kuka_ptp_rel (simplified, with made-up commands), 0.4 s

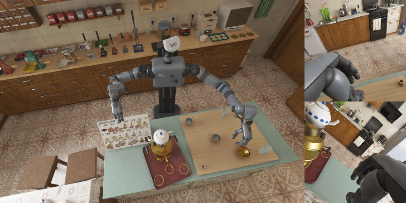R joints -4 73 28 130 73 -75 22, 504 -372 343, 18 3 -98, 97 17 18, 28, tips 17 25 123, 26 69 125, 6 69 124, -13 40 66. L joints 28 61 -3 90 65 -70 35, 664 435 266, 14 -39 -91, -95 -30 -2, 25, tips 17 -26 124, 25 -67 125, 6 -67 124, -13 -40 66. Torso joints 612. Base. Camera 1034 -65 1238, -60 -7 -80, -1 100 -8

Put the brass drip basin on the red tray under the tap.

R: GRIP(27.7)
L: PTP_REL {A1 -1.39, A2 0.18, A3 3.38, A4 -15.54, A5 2.96, A6 7.30, A7 -4.83}
L: GRIP(25.0)
